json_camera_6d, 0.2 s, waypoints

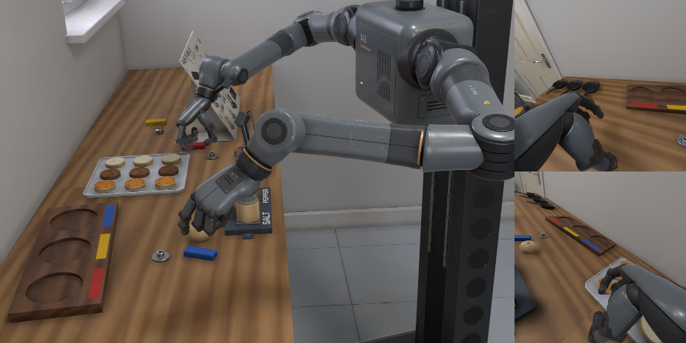R -157 -62 1806, 24 96 15, -91 28 -31, 17, tips 17 23 107, 26 69 109, 6 43 75, -13 41 67. L -88 92 1195, -18 69 70, 77 -34 54, 44, tips 17 -5 124, 27 -87 125, 6 -43 75, -13 -40 66. Base. Camera 1610, -6 -91 -41
{"right": {"position": [-0.157, -0.062, 1.806], "rotation": [0.338, 0.061, -0.939, -0.910, 0.278, -0.309], "gripper": 0.017, "thumb": [0.017, 0.023, 0.107], "index": [0.026, 0.069, 0.109], "middle": [0.006, 0.043, 0.075], "ring": [-0.013, 0.041, 0.067]}, "left": {"position": [-0.088, 0.092, 1.195], "rotation": [-0.610, -0.636, 0.472, 0.771, -0.340, 0.538], "gripper": 0.044, "thumb": [0.017, -0.005, 0.124], "index": [0.027, -0.087, 0.125], "middle": [0.006, -0.043, 0.075], "ring": [-0.013, -0.040, 0.066]}, "base": [0.000, 0.000, 0.000]}

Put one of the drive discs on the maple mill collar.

{"right": {"position": [-0.159, -0.046, 1.834], "rotation": [0.193, 0.118, -0.974, -0.963, 0.212, -0.165], "gripper": 0.016, "thumb": [0.017, 0.022, 0.108], "index": [0.025, 0.066, 0.108], "middle": [0.006, 0.044, 0.074], "ring": [-0.013, 0.041, 0.067]}, "left": {"position": [-0.088, 0.092, 1.194], "rotation": [-0.610, -0.636, 0.472, 0.771, -0.340, 0.539], "gripper": 0.044, "thumb": [0.016, -0.005, 0.124], "index": [0.027, -0.087, 0.125], "middle": [0.006, -0.043, 0.075], "ring": [-0.013, -0.040, 0.067]}, "base": [0.000, 0.000, 0.000]}
